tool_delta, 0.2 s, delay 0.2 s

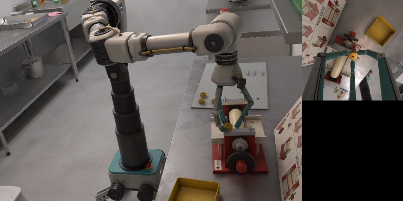R 158 550 842, 0 100 0, -97 0 24, 35, tips 0 -24 199, 20 12 200, -21 12 200. Base. Camera 727, -6 46 89, 99 13 0

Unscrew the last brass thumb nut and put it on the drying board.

R502500500500500617500t500500500i500500500m500500500 B500500500
